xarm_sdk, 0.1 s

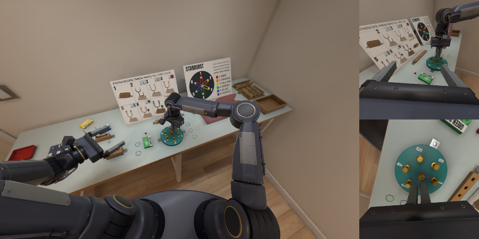R 510 29 62, 0 1 -100, 62 79 0, 6. L 367 300 204, 77 -59 -24, -63 -77 -12, 110. Base. Camera 51 1 673, 66 0 -75, -1 -100 0
right.set_servo_cartesian([510.4, 29.3, 62.5, 179.7, -0.1, 141.8])
right.set_gripper_position(46)
left.set_servo_cartesian([367.3, 300.4, 203.6, -152.6, -74.6, -65.7])
left.set_gripper_position(850)
base.move(0.0, 0.0, 0.0)

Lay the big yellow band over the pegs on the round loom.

right.set_servo_cartesian([510.4, 28.8, 73.3, 179.8, -0.1, 141.7])
right.set_gripper_position(62)
left.set_servo_cartesian([367.4, 300.5, 203.5, -152.1, -74.6, -66.1])
base.move(-0.3, 0.0, 0.0)
